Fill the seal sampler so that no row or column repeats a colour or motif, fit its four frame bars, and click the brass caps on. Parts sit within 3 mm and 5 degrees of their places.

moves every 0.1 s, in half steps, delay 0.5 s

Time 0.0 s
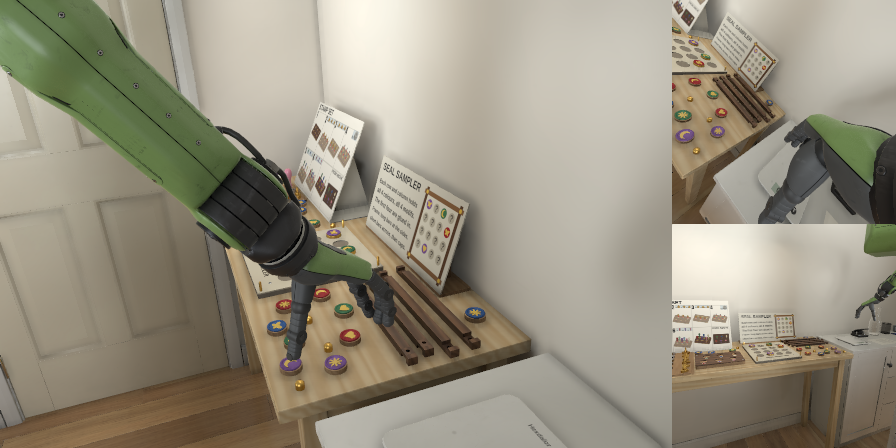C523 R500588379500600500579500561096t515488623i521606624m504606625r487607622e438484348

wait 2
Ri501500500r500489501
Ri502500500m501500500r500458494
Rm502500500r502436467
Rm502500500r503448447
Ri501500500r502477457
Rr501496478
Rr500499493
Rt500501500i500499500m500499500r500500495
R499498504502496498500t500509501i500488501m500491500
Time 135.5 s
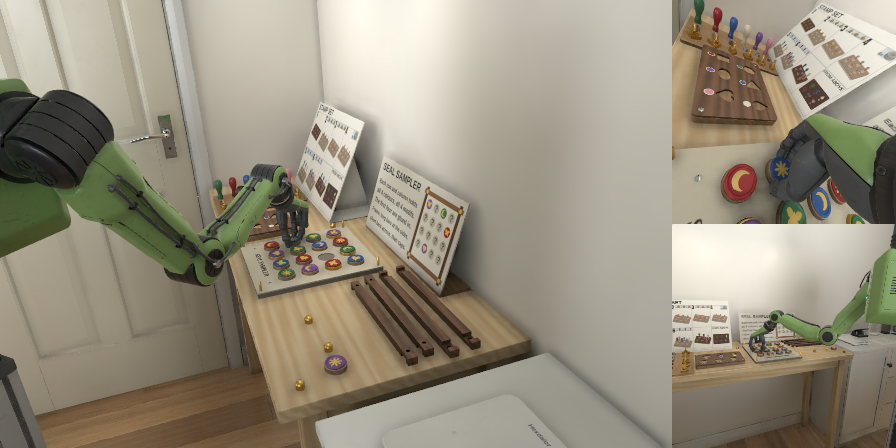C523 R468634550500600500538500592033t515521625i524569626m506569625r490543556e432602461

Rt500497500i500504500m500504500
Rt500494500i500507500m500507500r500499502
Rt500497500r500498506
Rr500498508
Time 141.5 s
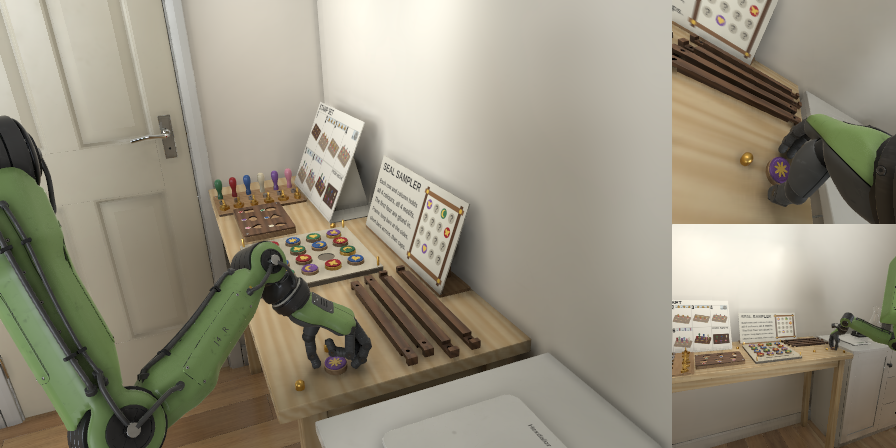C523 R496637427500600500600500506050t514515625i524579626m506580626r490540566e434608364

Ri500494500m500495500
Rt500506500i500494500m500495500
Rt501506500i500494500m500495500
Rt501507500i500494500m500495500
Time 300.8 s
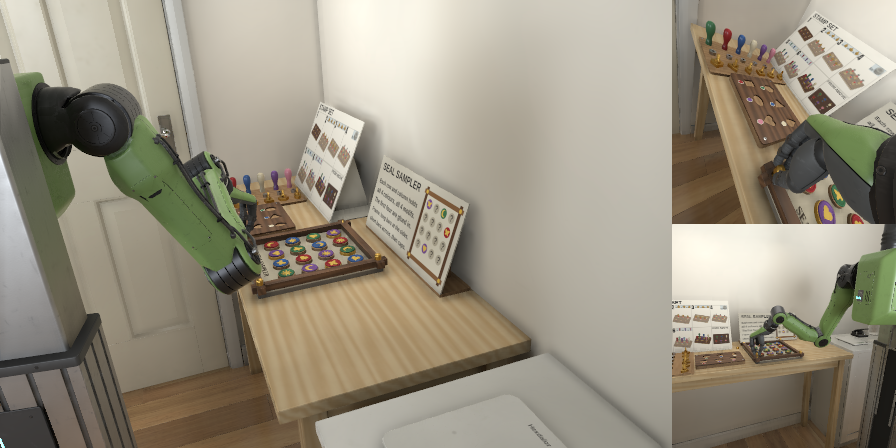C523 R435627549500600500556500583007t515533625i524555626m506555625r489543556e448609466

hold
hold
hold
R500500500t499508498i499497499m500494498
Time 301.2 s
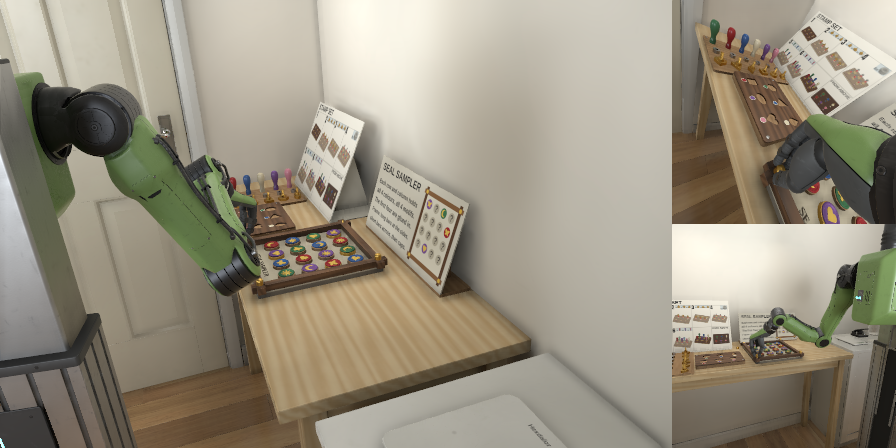C523 R435629549500600500554500584007t515533625i524555626m506555625r489543556e448609465

Rt501500500i500500501m500499500
Rt500499500i500502500m500501500
Rt500498500i500503500m500503500
Rt500497499i500504499m500504499
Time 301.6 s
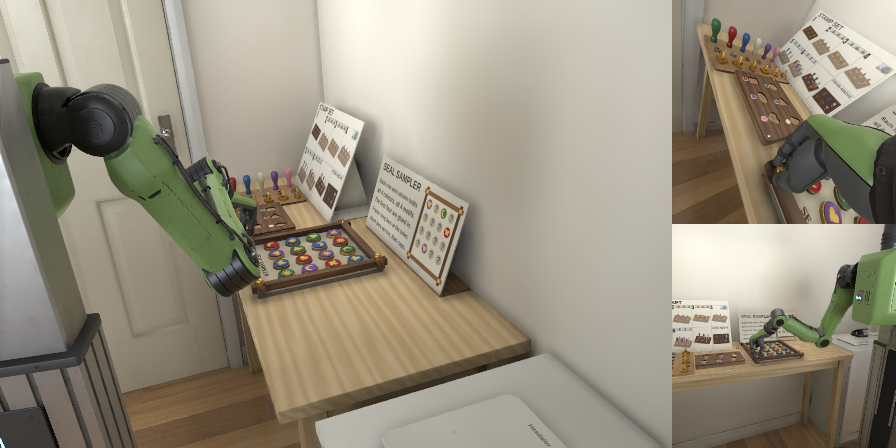C523 R435629549500600500554500584007t515533625i524555626m506555625r489543556e448609465

Rt500493499i501510499m500509499r500499502
Rt500495499i500509499m500509499r501498506
Rt500498500m500506500r501497507
Ri499502500r501498506
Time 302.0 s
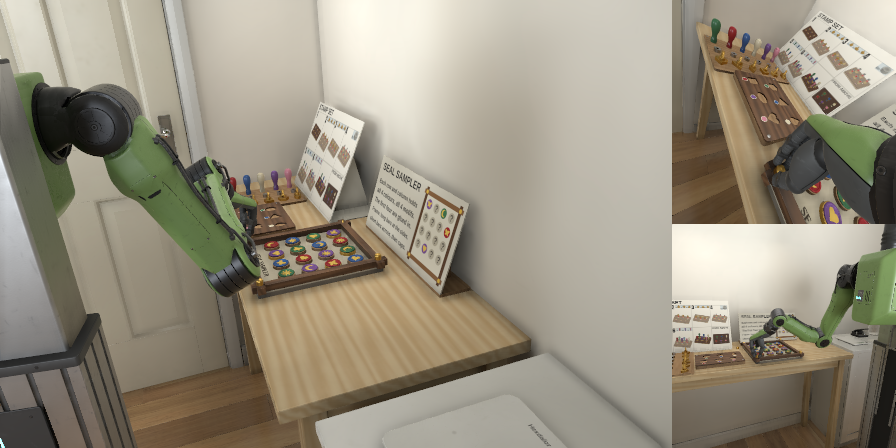C523 R435629549500600500554500584011t515531625i524557626m506557626r489543556e448609465

Rr500500505
R498496500t500501500r500500503
R498490500
R500484500500502500500r500500501
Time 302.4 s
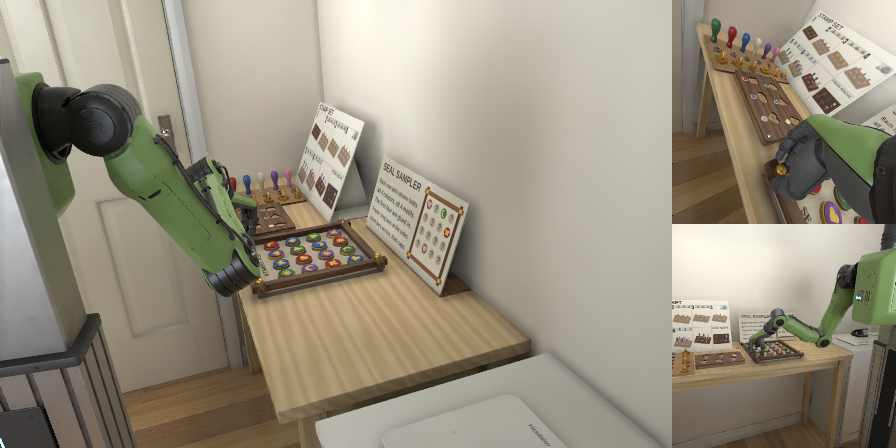C523 R435629549500600500554500584026t515526624i524566625m506566625r490541561e448609464

R502484498500504500500
R500488498
R500492498
hold
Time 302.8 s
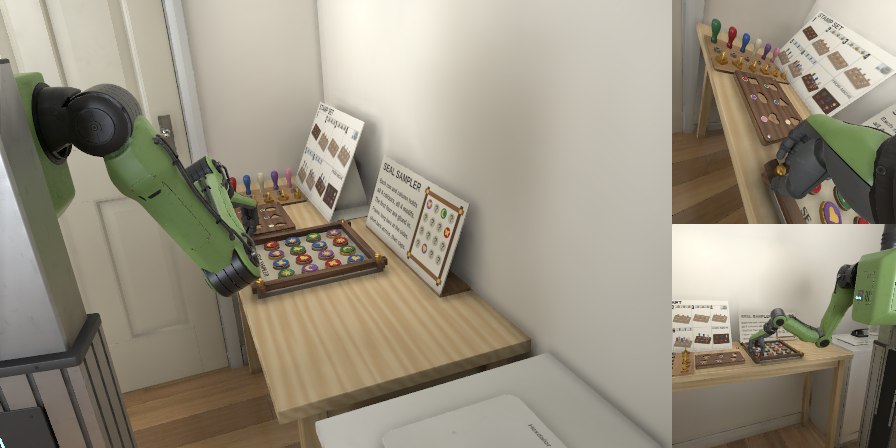C523 R434629549500600500554500584025t515527625i524567625m506567625r490540566e448609465

hold
hold
Rt500506500i500496500m500495500
hold
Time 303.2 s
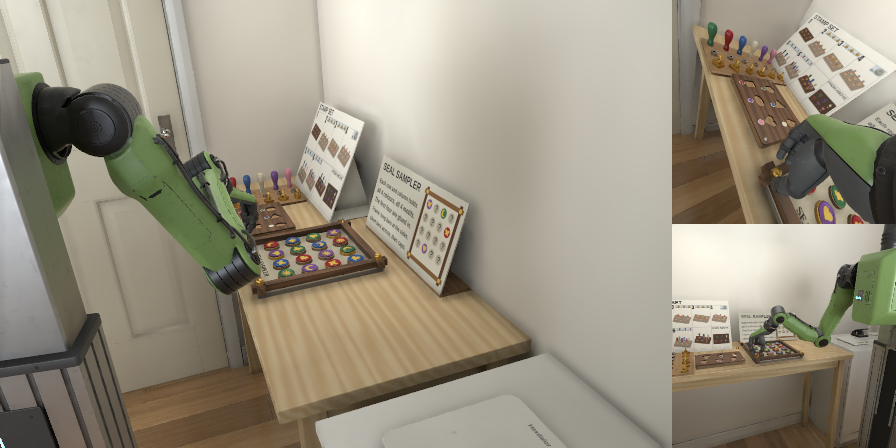C523 R435626549500600500556500583025t515527624i524567625m506567625r490540566e448609466

Rm500495500
Rt500505500i500496500m500495500
Rt500505500m500495500
Rt500505500i500496500m500495500
Rt500505500i500496500m500495500
Rt500505500i500496500m500495500
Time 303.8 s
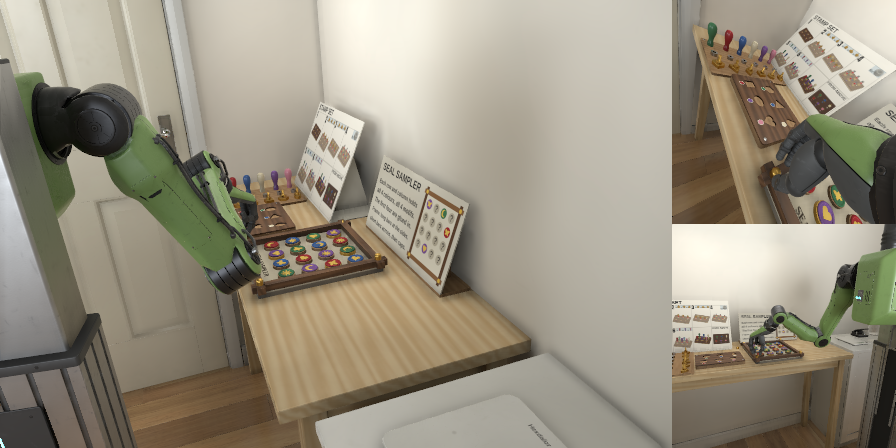C523 R435626549500600500556500583016t515532625i524563625m506562625r490540566e448609466

Rt500505500i500496500m500495500
Rt500504500i500496500
R500502500i500496500
R500506500i500495500
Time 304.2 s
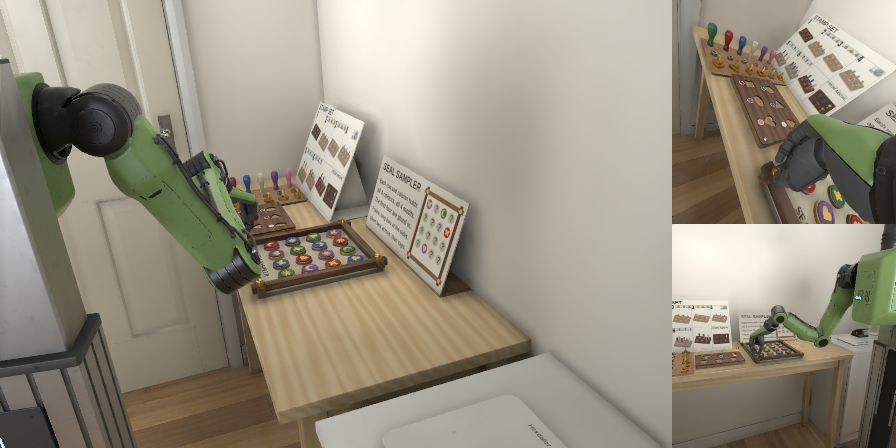C523 R435626549500600500556500583006t515537625i524559625m506557625r490540566e448609466

R500510500t500505498i499499499m500497498
R500510500t501511496i499497498m500494497r500500498
R500514498498498500500t502518493i498494497m500492496r500500497
R500518498
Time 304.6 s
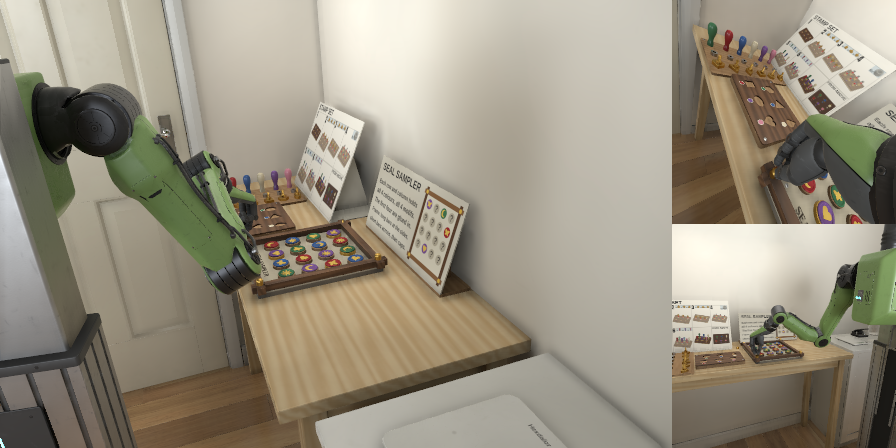C523 R435626549500600500556500583000t515542625i524554625m506552626r490540566e448609466

R500518500498498500500t501510496i499497499m499495498r500500497
R500520500t500507498i500499500m499497500r500500497
hold
Ri500498499r500501499
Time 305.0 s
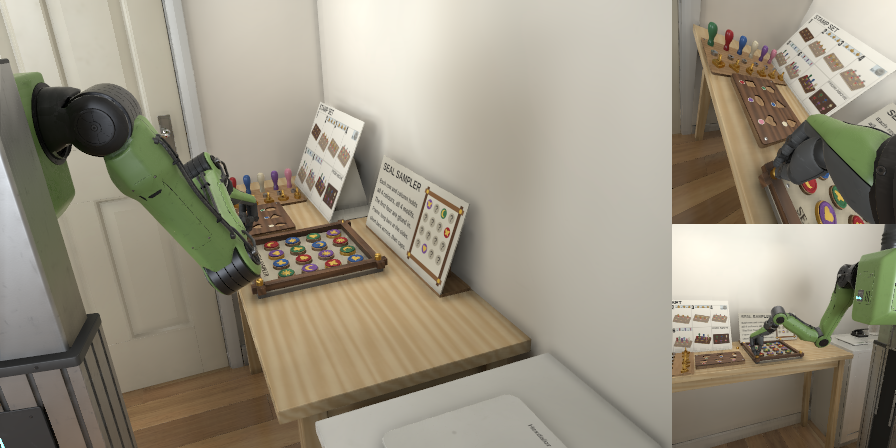C523 R435627549500600501555499583000t515543624i523552625m506551624r490540565e448609466

hold
R502520500
hold
R502514500t501505498i499500500m500500501r500500501
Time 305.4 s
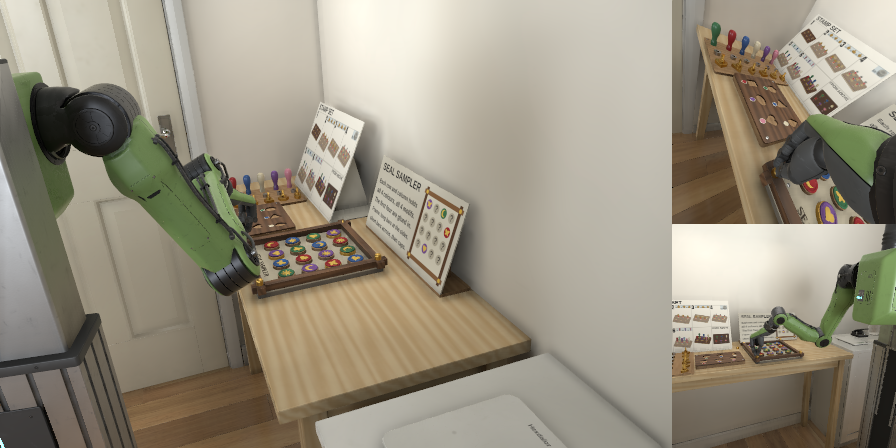C523 R434627549500600501554499584000t515544624i523553625m506549623r490540561e448609465

R502502500498504500500t500497499i500505500m501507501r500499502
R502496500t500487500i501511501m501515502r500499504
R502496500t500484500i501512500m500514501r500499505
R500496500i500509501m500511501r500500503
Rt500493500
R498500502
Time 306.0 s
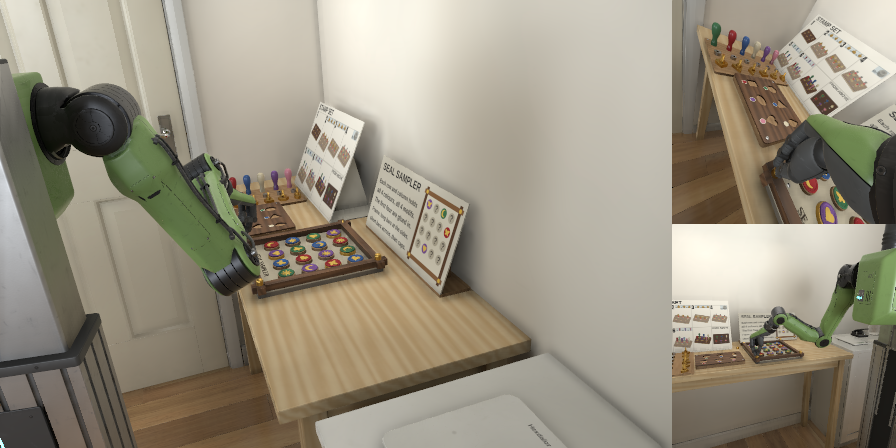C523 R434627549500600500554500584000t515544624i523553625m506549624r490541561e448609466

R498504502
R500508502
R500514500500498500500
R500514498
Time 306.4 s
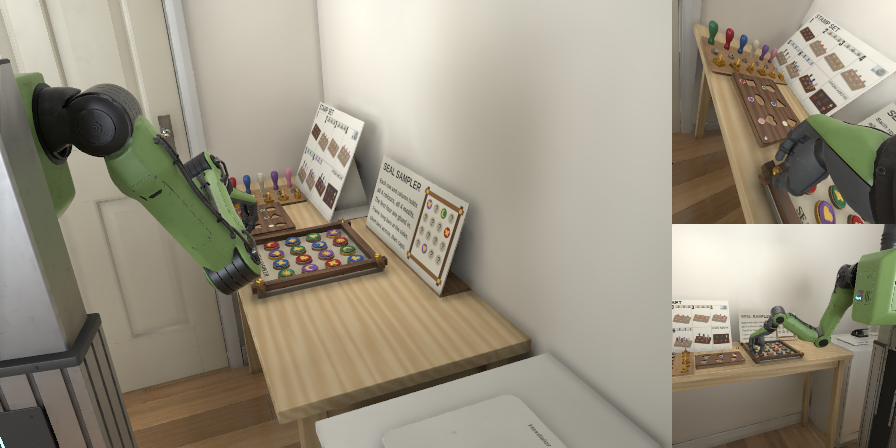C523 R435626549500600500555500583021t515529624i524565625m506565625r490540566e448609466

R500512500500498500500
R500508500500498500500
hold
hold
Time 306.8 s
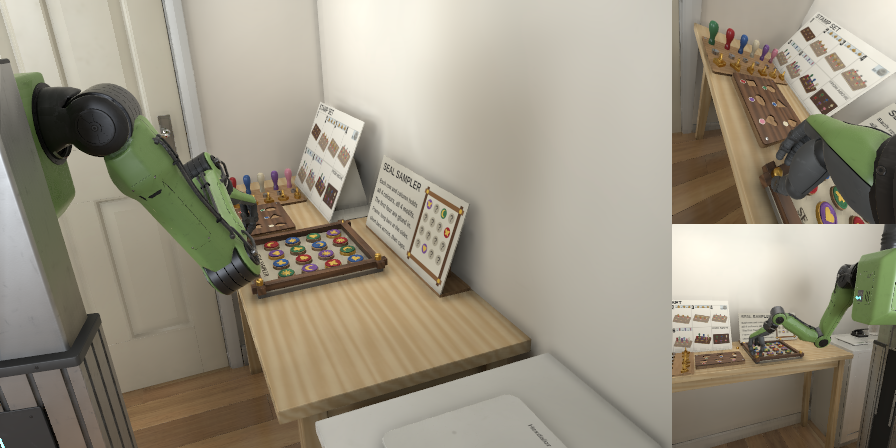C523 R435628550500600500555500584024t515527624i524566626m506566625r490540566e448609466

Rt500505500i500494500m500496500
Ri500493500m500495500
Rt500505500i500498499m500495500
Rt500504500m500495500
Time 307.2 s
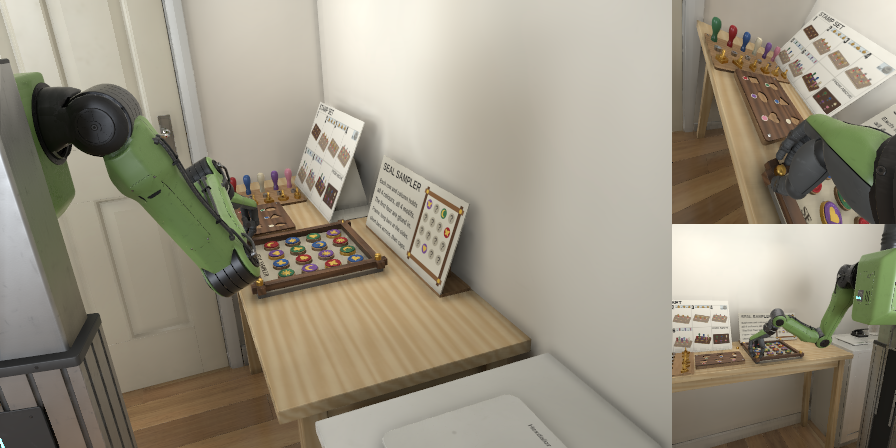C523 R435630549500600500554500584024t515527624i524566626m506566625r490540566e448609464

Rt500505500m500495500
Rt500505500m500495500
Rt500502499m500499499
Rt501507498i499498500m500497498r500500499
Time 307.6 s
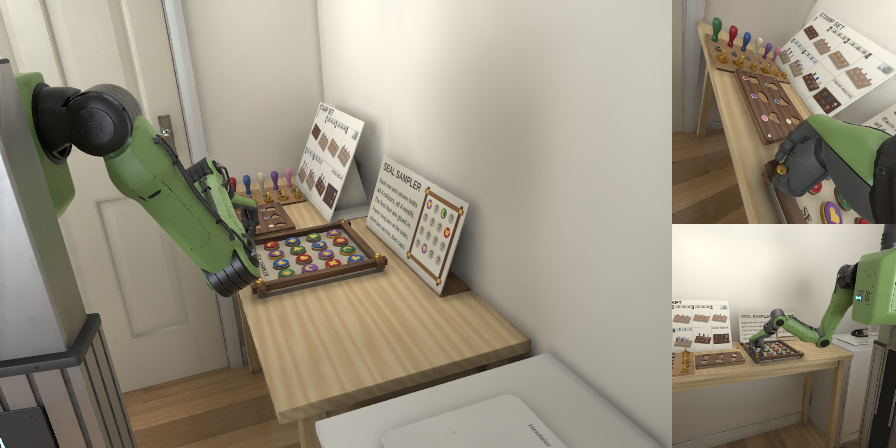C523 R435630549500600500554500584017t515530625i524564627m506562625r490540566e448609464

Rt502512496i499495499m500495497r500500497
Rt502515495i499494498m499493497
Rr500500497
R500498502i500497499m499492497r500500497
R500494502
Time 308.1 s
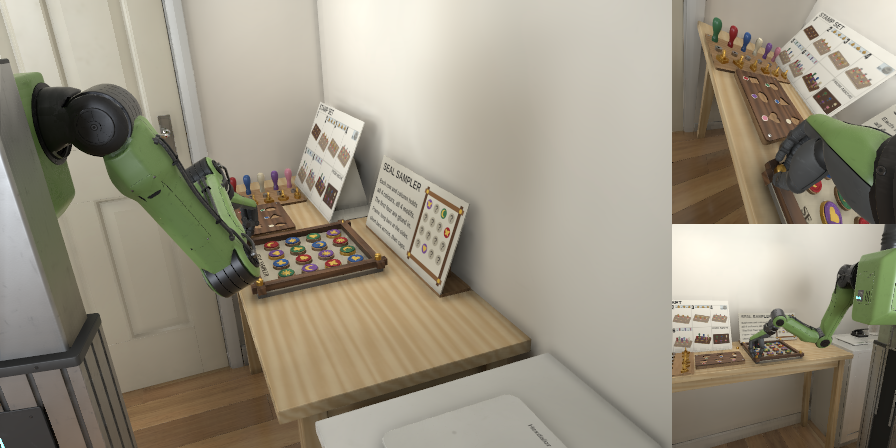C523 R435630549500600500554500584013t515532625i524563625m506559625r490540566e448609464

R501492504t501513496r500500497
R500492502502502500500
Rr500501497
hold
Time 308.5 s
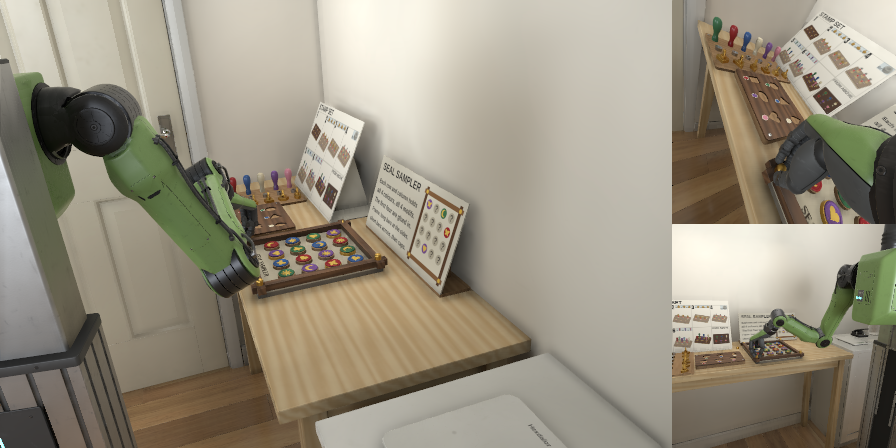C523 R435630549500600499554500584008t515535624i523559624m506558625r490540562e448609464

R498494502500500500500
Rr500501498
hold
Rt501511497m500494498r500501499
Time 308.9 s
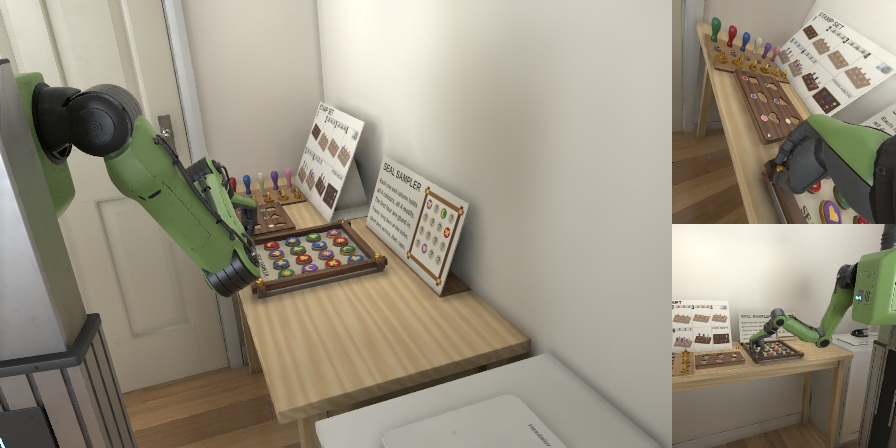C523 R435629549500600500554500584008t515534624i523558624m506557625r490541559e448609464

Rt500503499i500499500m500498499r500500501
Rt500499500i500501500m500501500r500499501
Rt500497500i500503500m500502500r500499501
R500500502t500496500i500505500m500504500
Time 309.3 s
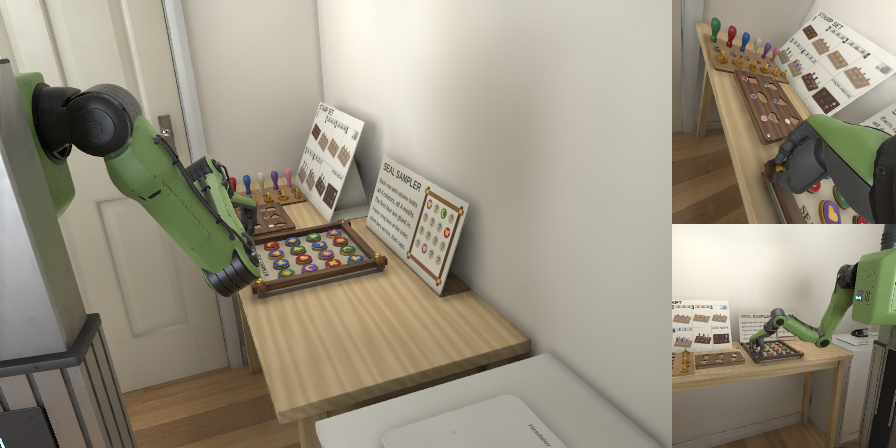C523 R435629549500600500554500584008t515535624i523558624m506557625r490542556e448609465

Rt500496500i500505500m500505500
Rt500494500i500507501m500509500r500499504
Rt500495500i500504501r500499506
Ri500503501
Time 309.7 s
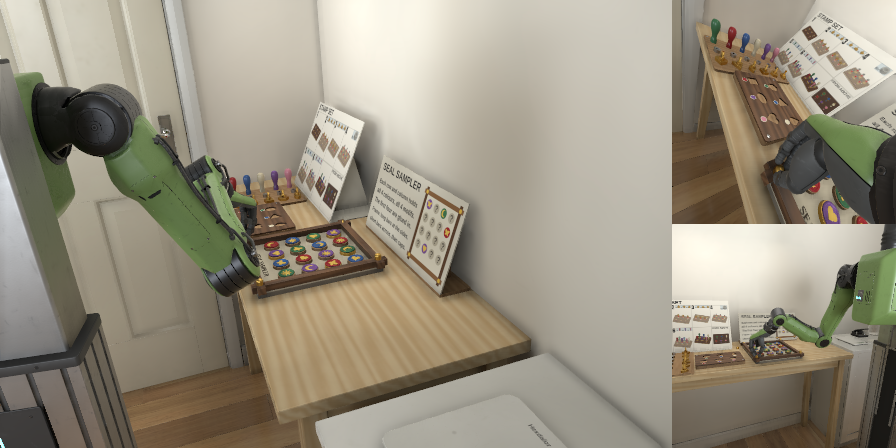C523 R435629549500600500554500584010t515533624i523559624m506558626r490541557e448609465

Rr500500505
R502500502i500501501
R511500506500506500500
R525498513500514500500r500500501
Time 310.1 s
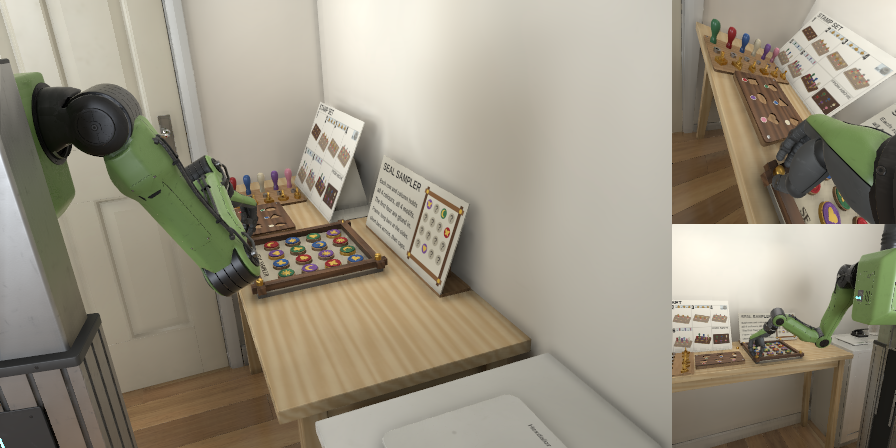C523 R435629549500600500554500584024t515527624i523566625m506567626r490540560e448609465

R541496520500522500500m501500500
R553496528500528500500
R564496534500532500500
R568496535500534498500t501503500
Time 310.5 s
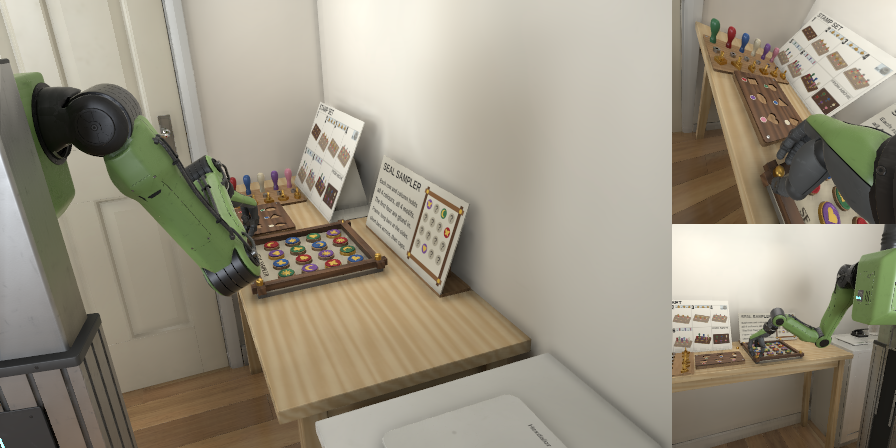C523 R436629550500600500556500583027t515526624i523567626m506568626r490540565e448609466

R573492536500534498500t501501500
R575492538502534498500
R582492540502532498500
R586492542500532498500
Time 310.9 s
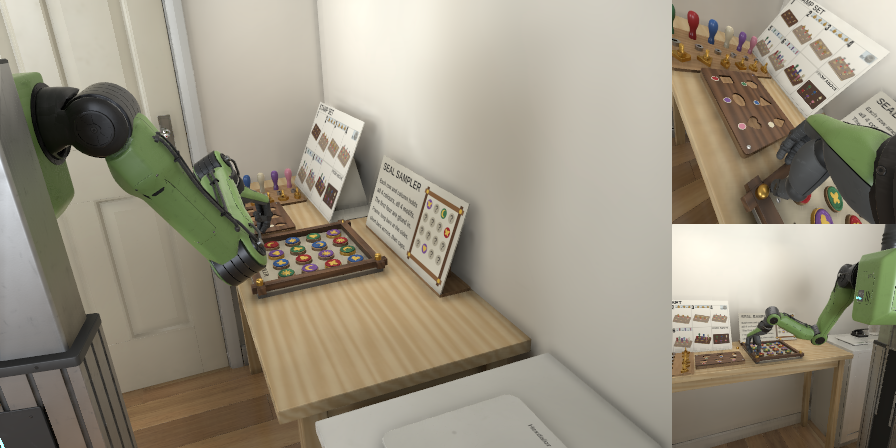C523 R446628556500600500571500570028t514525624i523567626m507568626r490540566e452605472

R588492543500528500500
R588492543502524500500
R586492542502518500500
R581492538502512500500
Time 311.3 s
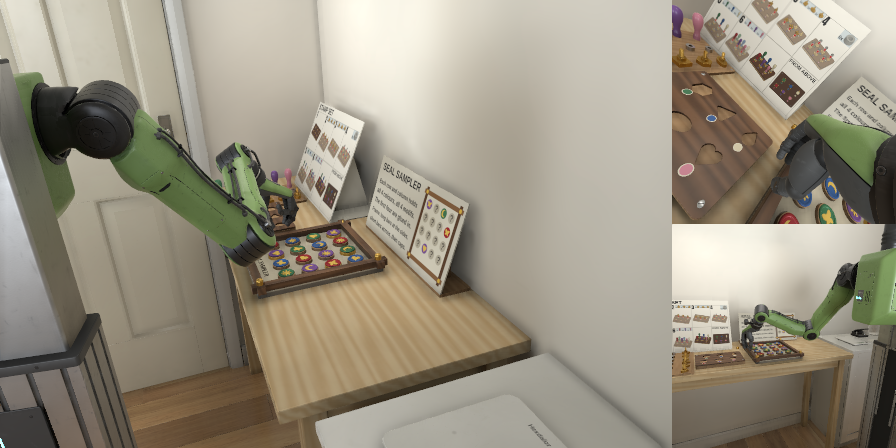C523 R462627565500600500587500550027t515526624i523567626m507568626r490540566e455599482

R568492531
R549496521
R526504509
R509510502502496498500
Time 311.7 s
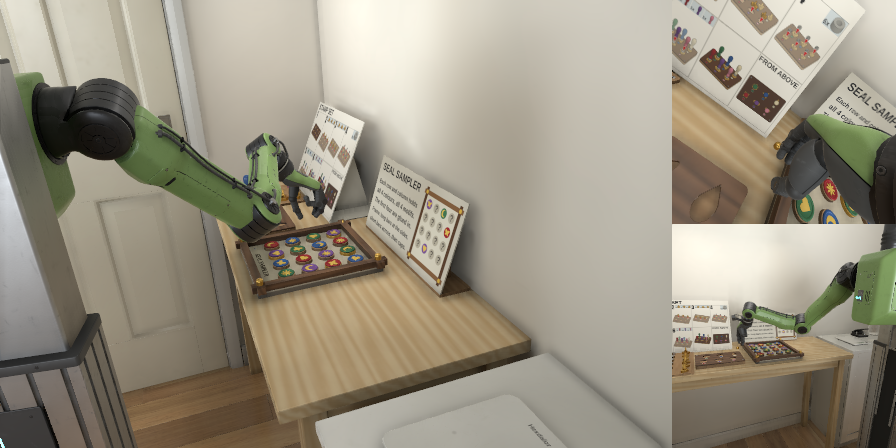C523 R481625575500600499594501533027t515526624i523567626m507568626r490540566e457591493

R500510500
R498510500500498500500
hold
R500504500
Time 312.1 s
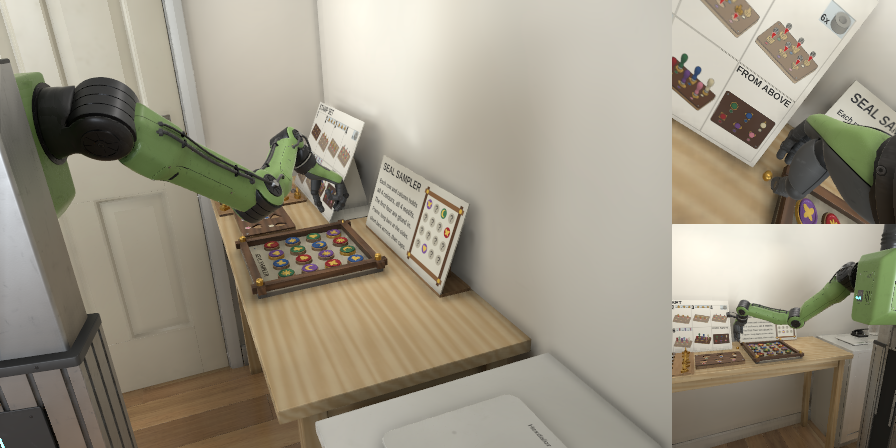C523 R492625580499600500595501530027t515526624i523567626m507568626r490540566e458586499

hold
R500500498
hold
hold
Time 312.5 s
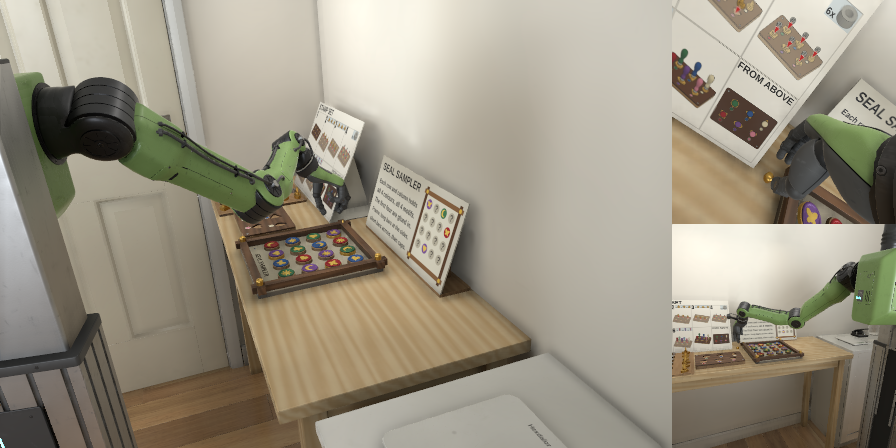C523 R492627580500600500595500532027t515526624i523567626m507568626r490540566e458586498

R500522500500496500500
R502542500500494500500
R502548498500492500500
R500542500500492500500
R498524500
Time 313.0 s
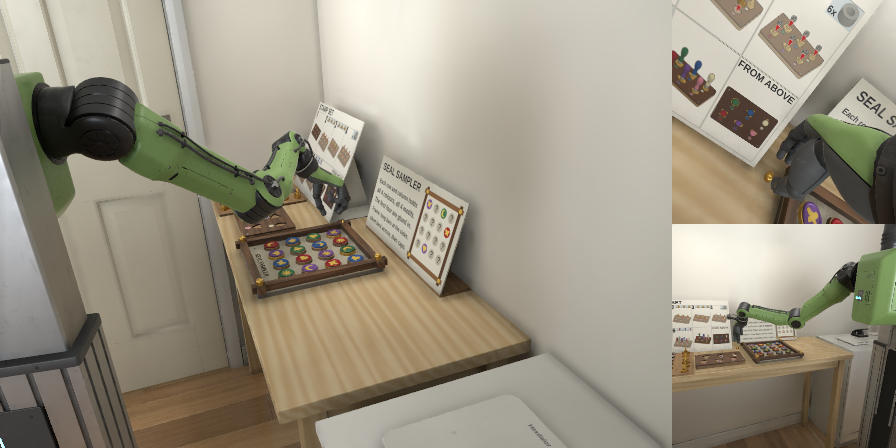C523 R492627580500600500595500532027t515526624i523567626m507568626r490540566e458586498

hold
Ri501501500
R500502500
Rt500504500i500495500m500495500
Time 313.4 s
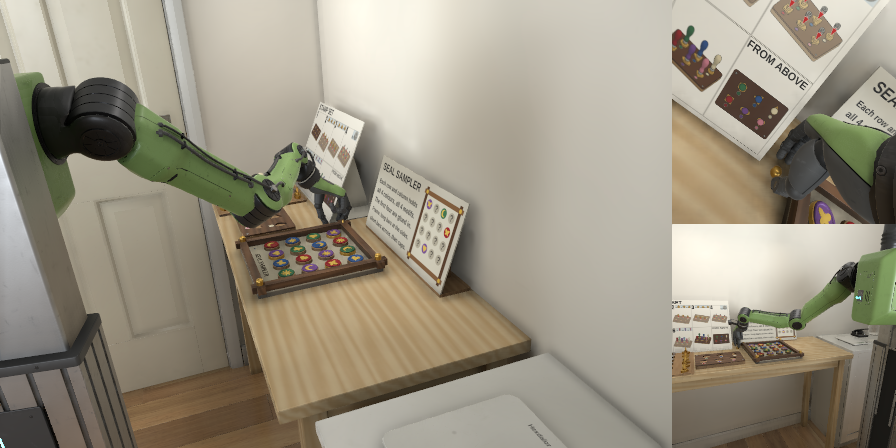C523 R493637580500600500593500537027t515526624i523567626m507568626r490540566e456589497

Ri500494500m500494500
Rt500504500i500494500
Rt500504500i500493499m500494499
Rt500504500i500493500m500494500
Rt500504500i500494500
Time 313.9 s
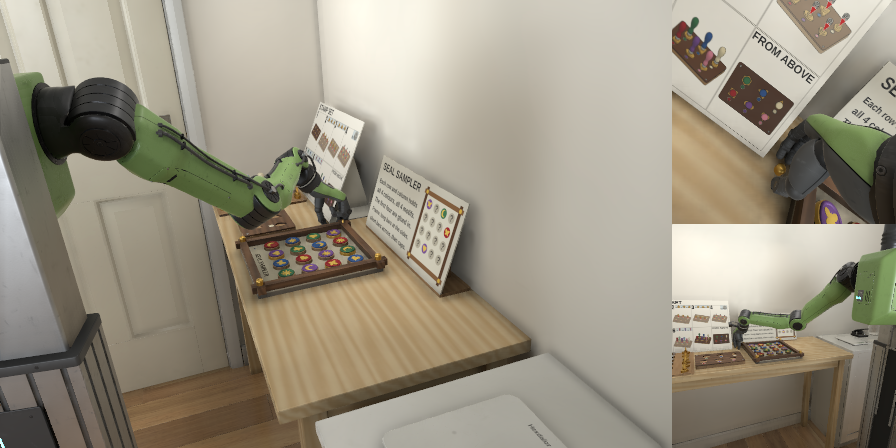C523 R493637580500600500593500538025t515527624i524567626m507567626r490540566e456589497

Rt500504500i500495500m500495500
Rt500501499i500498499m500499499
Rt500507498i499496498m499497498r500500499
Rt501513496i498494497m499495497r500500497
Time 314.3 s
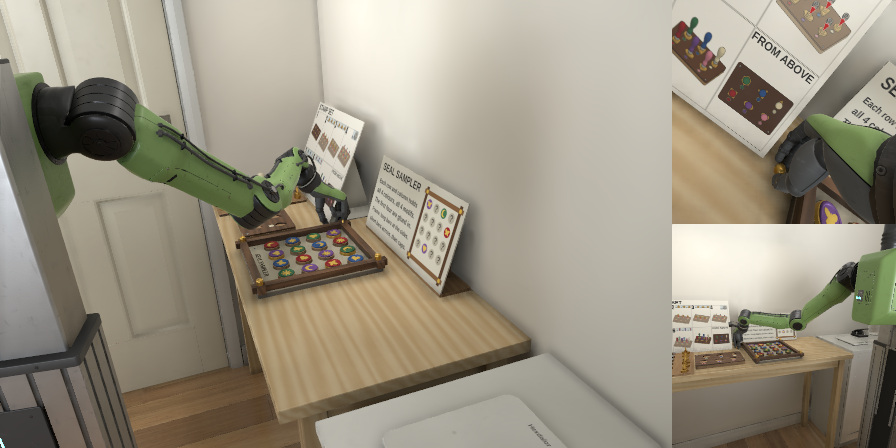C523 R493637580500600500593500538013t515532624i524559626m507559625r490540566e456589497

R498498500t501515495i498493497m499494497
R500478498500504500500r500500497
R504454497500510500500m500494498r500500497
R512440487500520500500i499493498
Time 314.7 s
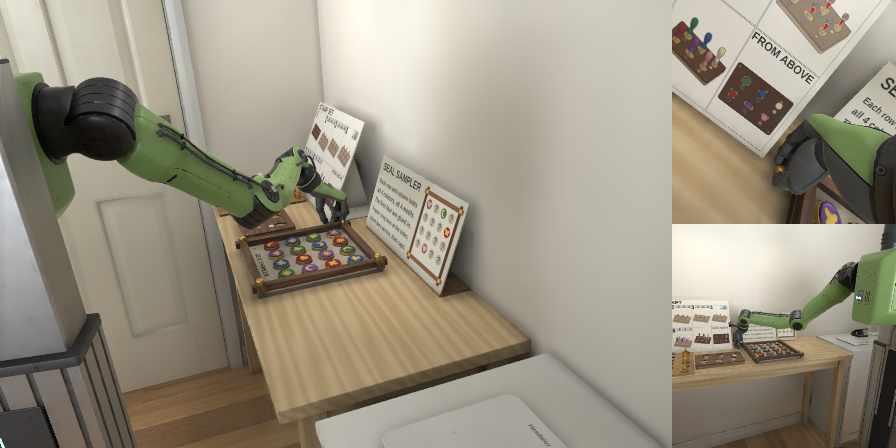C523 R493637580500600500593500538010t515532624i524557625m507557625r490540565e456589497

R517436474500530500500t501513496m500493497r500500497
R524450467500534500500
R527472464500534500500r500501497
R524486467500530500500
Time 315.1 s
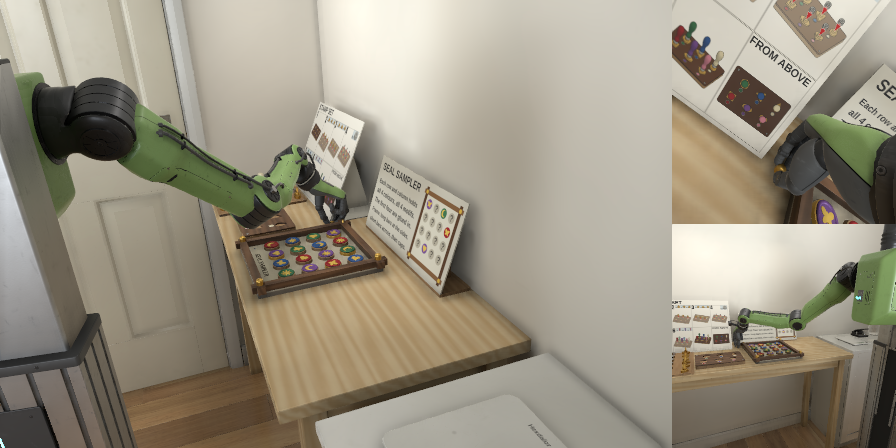C523 R493633580500600500594500534007t515534624i524556625m506557625r490540562e457588497

R517494474498522500500
R509504486r500501499
R503512495
R500514498
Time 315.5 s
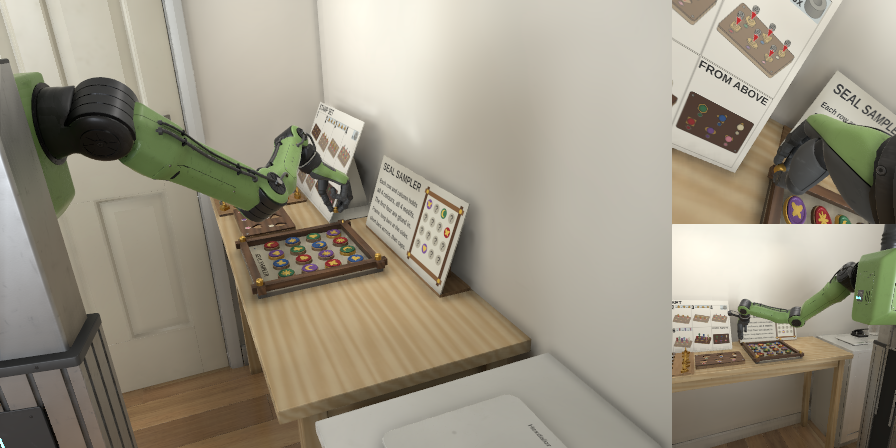C523 R498623573500600500599500511007t515534624i524556625m506557625r490541558e461584497

R500508500i498493497r499501499
R500504500
R500502500
hold
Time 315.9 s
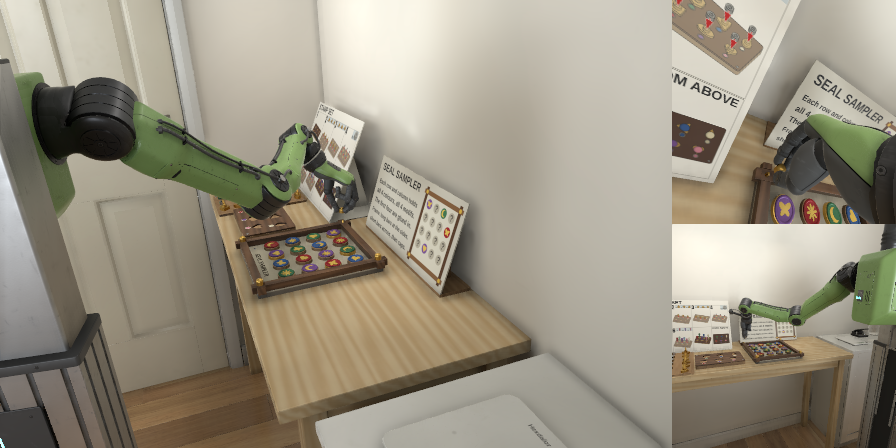C523 R500623570500600500600500501007t515534624i524556625m506557625r490542557e462584496

hold
R499508506500492500500
R500514510502488498500
R500514508502490500500
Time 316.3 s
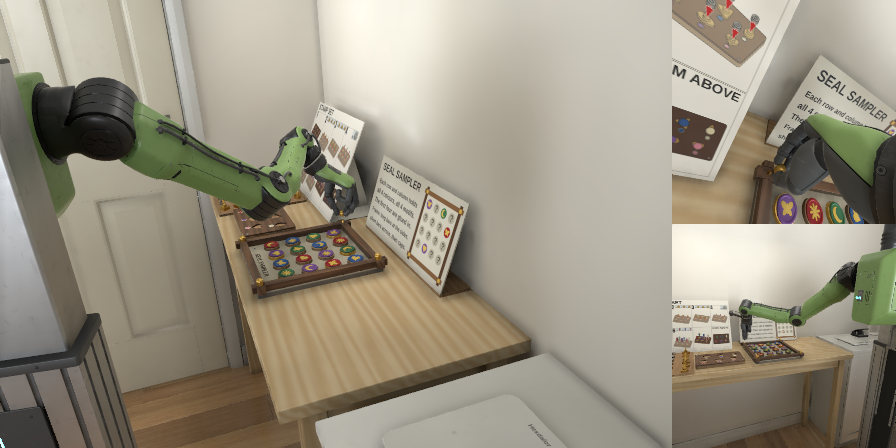C523 R500625570500600500600500501007t515534624i524556625m506557625r489543556e462584496

R499510504
R500510500500498500500
R500508500
R498508500500498500500
R498508500
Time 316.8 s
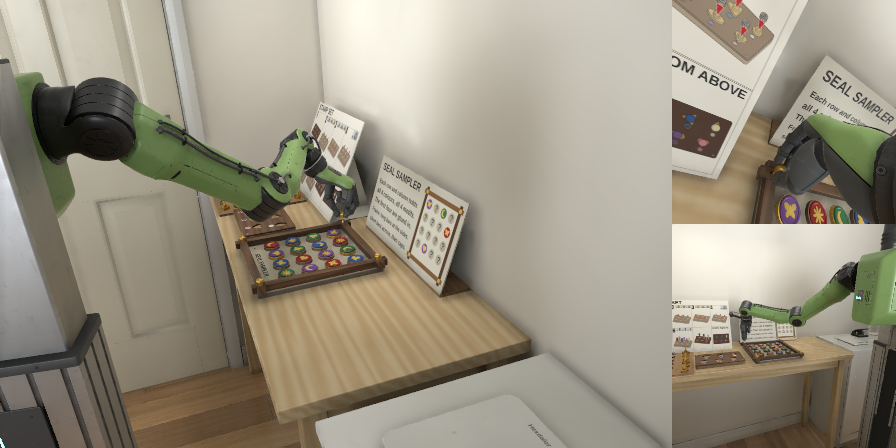C523 R500627571500600500600500507007t515534624i524556625m506557625r489543556e462585496

hold
hold
hold
Rt501507498i499496499m500496498
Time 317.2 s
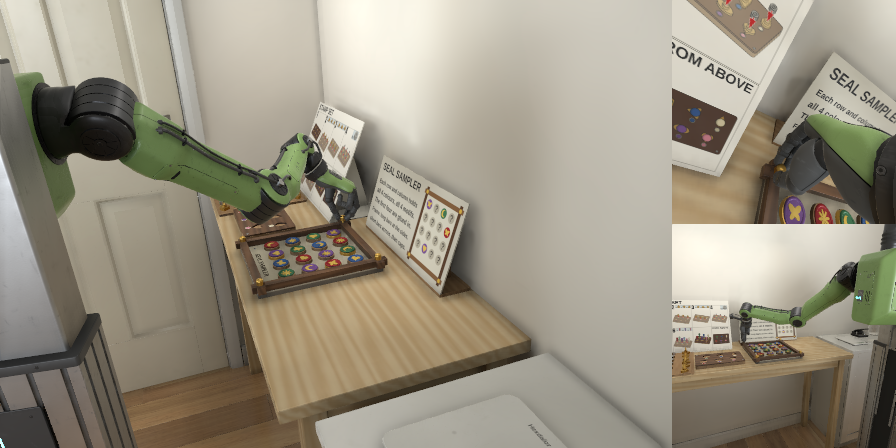C523 R500629571500600500600500509007t515534624i524556625m506557625r489543556e461585495

Rt500499500i500499500m500499500
Rt500498500i500502500m500502500
Rt500498500i500503500m500503500
Rt500497500i500504500m500504500
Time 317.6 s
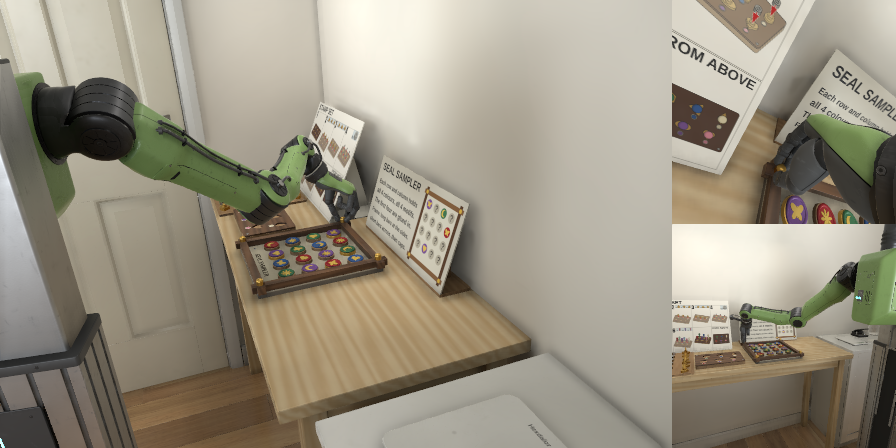C523 R500630571500600500600500509007t515534624i524556625m506557625r489543556e461586495

Rt500495500i500508500m500508500r500499502
Rt500496500r501498506
Rt500498500r501497507
Rr500498506
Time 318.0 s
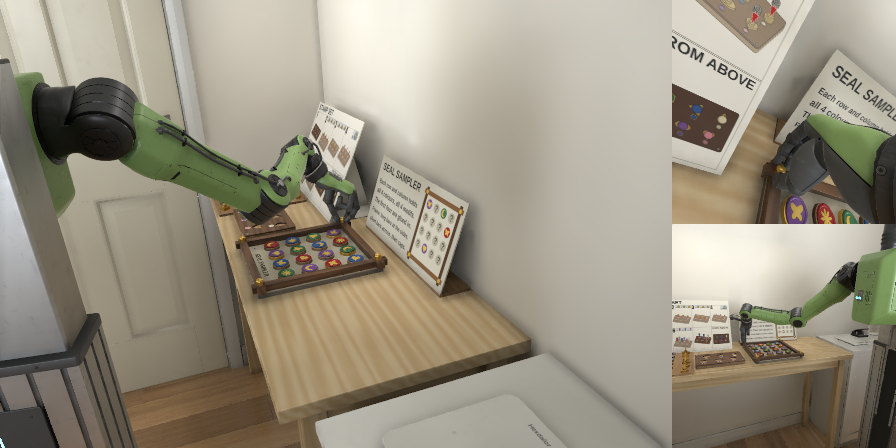C523 R500630571500600500600500509012t515531624i524558625m506559625r489543556e461586495

Rr500500504
R500496500r500500503
R500488500500502500500
R500484500500504500500
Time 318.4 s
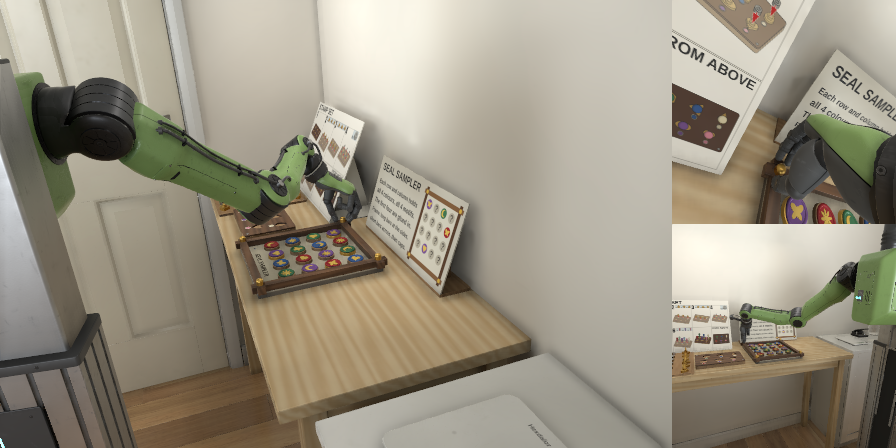C523 R500630571500600500600500509023t515527624i524566625m506566625r490541561e461586495

R500484500
R500486498500502500500
R500492498500502500500
R500496498500502500500
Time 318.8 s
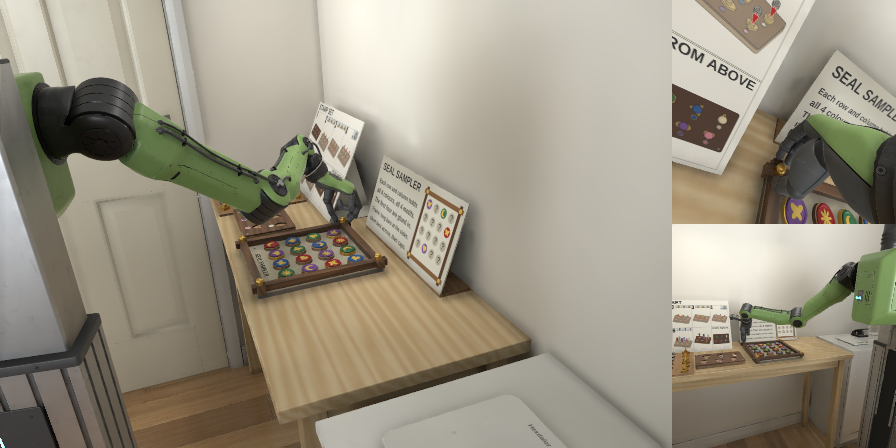C523 R500629571500600500600500508024t515527624i524566625m506567625r490540565e461585495

hold
hold
hold
Rt500504500i499495500m500495500
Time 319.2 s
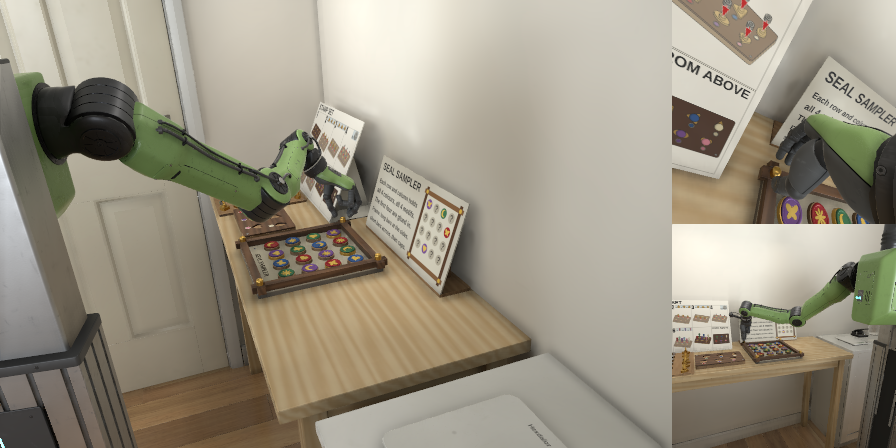C523 R500626571500600500600500507024t515527624i524566625m506567625r490540566e462585496

hold
Rt500504500i500495500m500495500
Rt500503500i500495500m500495500
Rt500503500i500495500m500495500
Rt500503500i500495500m500495500
Rt500504500i500494500m500495500
